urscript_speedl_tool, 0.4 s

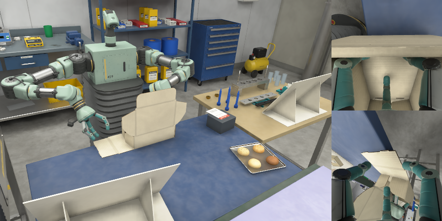R -301 711 1061, 59 74 -32, 37 10 92, 80, tips 0 -48 147, 42 24 146, -41 24 146. L -18 747 1170, -1 100 0, 86 1 -50, 80, tips 0 47 146, 42 -24 146, -41 -24 146. Base. Camera 764, 2 47 88, 100 -4 0

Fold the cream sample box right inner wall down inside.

speedl(in_tool([-0.001, -0.001, 0.001, 0.00, 0.00, 0.00]), a=5) # right
rq_move(111) # right
set_thumb([0.000, 0.000, 0.000]) # right
set_index([0.000, 0.000, 0.000]) # right
set_middle([0.000, 0.000, 0.000]) # right
speedl(in_tool([0.000, 0.000, 0.000, 0.00, 0.00, 0.00]), a=5) # left
rq_move(106) # left
set_thumb([0.000, 0.000, 0.000]) # left
set_index([0.000, 0.000, 0.000]) # left
set_middle([0.000, 0.000, 0.000]) # left
set_base([0.000, 0.000, 0.000])
